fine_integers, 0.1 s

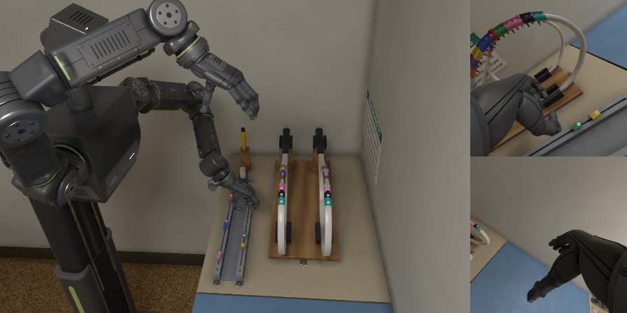R 484 -143 722, 0 0 -100, 100 0 0, 81, tips 13 -10 103, 18 89 104, 3 90 105, -11 90 102, -24 88 86. L 410 209 143, 8 -17 -98, -99 -10 -6, 16, tips 14 -19 91, 14 -59 92, 5 -36 62, -8 -34 55, -18 -33 50. Base. Camera 683 -836 1097, -23 80 -56, 97 22 -8
48363,-14282,72196,-22213,-22208,44,8060,1253,-1037,10329,1775,8899,10427,330,8962,10528,-1055,8990,10218,-2367,8784,8576,40964,20903,14275,22656,-20560,2644,1584,1413,-1937,9065,1421,-5921,9196,537,-3641,6225,-844,-3358,5533,-1841,-3338,4965,0,0,0

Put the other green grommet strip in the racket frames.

48363,-14271,72198,-22206,-22201,38,8060,1252,-1034,10329,1776,8898,10428,330,8961,10529,-1056,8989,10218,-2367,8783,8577,40152,19769,7408,22629,-20588,2600,1602,1416,-1930,9067,1424,-5925,9192,538,-3641,6234,-847,-3352,5528,-1810,-3344,4913,3,4,-2
